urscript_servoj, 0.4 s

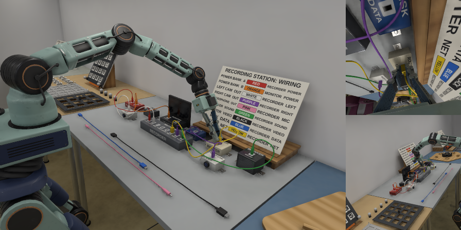R joints -13 72 -42 62 8 50 83, 666 -228 63, 0 -55 -84, 100 1 0, 14. Torso joints 370. Base. Camera -103 -822 533, 61 70 -37, 76 -64 3
servoj([-0.2308, 1.2640, -0.7246, 1.0893, 0.1356, 0.8662, 1.4534])
rq_move(230)
set_torso([0.370])
set_base([0.000, 0.000, 0.0000])

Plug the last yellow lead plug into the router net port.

servoj([-0.2278, 1.2642, -0.7239, 1.0848, 0.1353, 0.8689, 1.4519])
rq_move(202)
set_base([0.000, 0.000, -0.0001])
